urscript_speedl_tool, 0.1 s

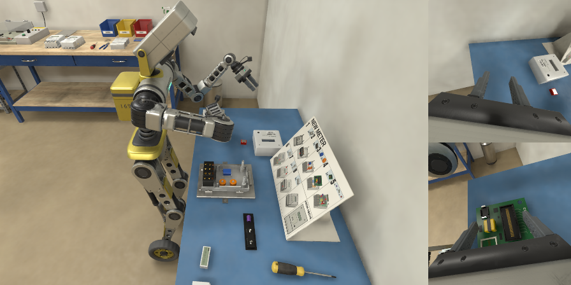R -4 809 1197, 1 72 69, 100 0 -2, 96. L 227 674 1318, 69 64 -34, -44 0 -90, 44. Base. Camera 1737, 0 64 77, 100 0 0

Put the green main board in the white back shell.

speedl(in_tool([-0.004, -0.002, 0.015, 0.00, 0.00, 0.00]), a=5) # right
rq_move(32) # right
speedl(in_tool([0.000, 0.000, 0.000, 0.00, 0.00, 0.00]), a=5) # left
rq_move(154) # left
set_base([0.000, 0.000, 0.00])
